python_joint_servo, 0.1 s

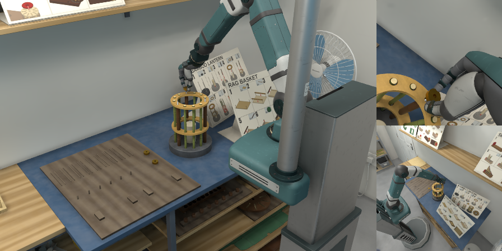R joints 8 28 108 8 0, 636 -66 1110, 0 0 -100, 99 -14 0, 10, tips 15 29 124, 15 64 125, 7 44 63. Torso joints 778. Base. Camera -541 906 1764, 67 -56 -48, -65 -76 -2
arm.servo_j([0.140, 0.482, 1.879, 0.137, -0.003])
arm.gripper.move(0.010)
arm.move_thumb(0.015, 0.029, 0.124)
arm.move_index(0.015, 0.064, 0.125)
arm.move_middle(0.007, 0.044, 0.063)
torso.move(0.778)
base.move(0.000, 0.000, 0.000)

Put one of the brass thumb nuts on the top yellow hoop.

arm.servo_j([0.140, 0.490, 1.881, 0.127, -0.003])
arm.gripper.move(0.000)
arm.move_thumb(0.016, 0.041, 0.121)
arm.move_index(0.017, 0.054, 0.122)
